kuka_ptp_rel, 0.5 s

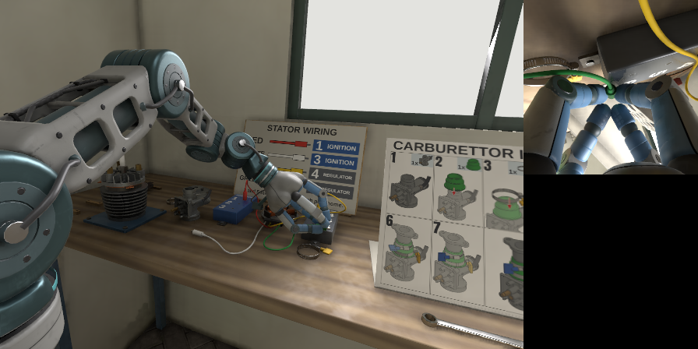R joints 59 -78 56 72 60 24 20, 689 -241 59, 35 -71 -61, 59 -34 74, 12, tips 0 -17 156, 18 0 156, 0 13 154, -13 0 155. Torso joints 535. Base. Camera 120 -434 316, 81 53 -25, 55 -83 4

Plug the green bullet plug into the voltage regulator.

PTP_REL {A1 -0.16, A2 0.19, A3 0.39, A4 -0.10, A5 -0.13, A6 -0.16, A7 0.26}
GRIP(23.8)
SET_thumb({thumb_x 0.0, thumb_y -6.9, thumb_z 2.0})
SET_index({index_x 9.4, index_y 0.0, index_z 3.7})
SET_middle({middle_x 0.0, middle_y 9.4, middle_z 3.4})
SET_ring({ring_x -9.6, ring_y 0.0, ring_z 3.2})
